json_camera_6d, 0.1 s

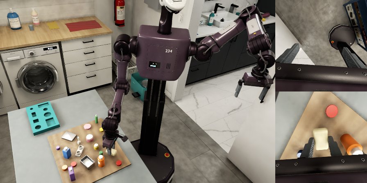R -152 338 1242, -6 80 60, -35 54 -76, 35. L 558 21 1080, -6 80 60, -99 -11 5, 110. Base. Camera 1085, 5 -80 -60
{"right": {"position": [-0.152, 0.338, 1.242], "rotation": [0.934, 0.255, -0.252, -0.354, 0.543, -0.761], "gripper": 0.035}, "left": {"position": [0.558, 0.021, 1.080], "rotation": [-0.105, 0.595, -0.797, -0.993, -0.108, 0.050], "gripper": 0.110}, "base": [0.000, 0.000, 0.000]}

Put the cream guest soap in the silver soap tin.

{"right": {"position": [-0.179, 0.308, 1.222], "rotation": [0.907, 0.290, -0.305, -0.417, 0.525, -0.742], "gripper": 0.029}, "left": {"position": [0.558, 0.021, 1.080], "rotation": [-0.105, 0.595, -0.797, -0.993, -0.108, 0.050], "gripper": 0.110}, "base": [0.000, 0.000, 0.000]}
